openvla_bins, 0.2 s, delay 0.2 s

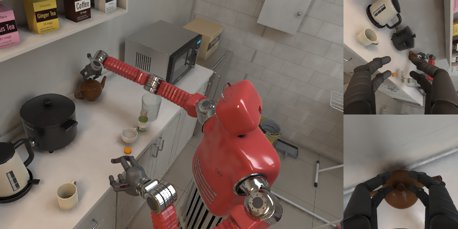R -508 -236 1588, -51 27 82, 74 -34 58, 35, tips 19 -26 147, 18 25 147, -18 26 147, -18 -26 147. L -193 195 914, -68 -19 70, 15 -98 -12, 44, tips 18 30 147, 18 -30 147, -18 -30 147, -18 30 147. Camera 1080, 16 -75 -64

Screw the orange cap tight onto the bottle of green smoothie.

129 127 125 128 128 128 84 128 126 128 128 130 128 128 130 128 128 126 128 128 128 128 128 128 128 89 128 128 128 128 128 128 128 128 128 128 128 128
